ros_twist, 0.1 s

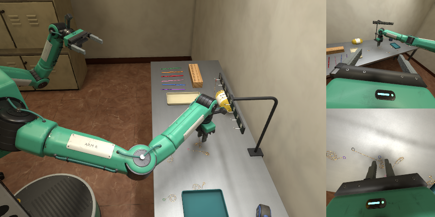R 676 -576 41, 5 -2 -100, -35 -94 0, 25. L 543 8 355, 22 -96 -17, -97 -22 -1, 110. Camera 12 -923 865, 56 50 -66, 67 -74 0

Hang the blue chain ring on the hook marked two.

right_twist: {linear: {x: 0.032, y: -0.021, z: -0.008}, angular: {x: 0.07, y: 0.10, z: -0.64}}
right_gripper: {position: 0.025}
left_twist: {linear: {x: 0.000, y: 0.000, z: 0.000}, angular: {x: 0.00, y: 0.00, z: 0.00}}
left_gripper: {position: 0.110}
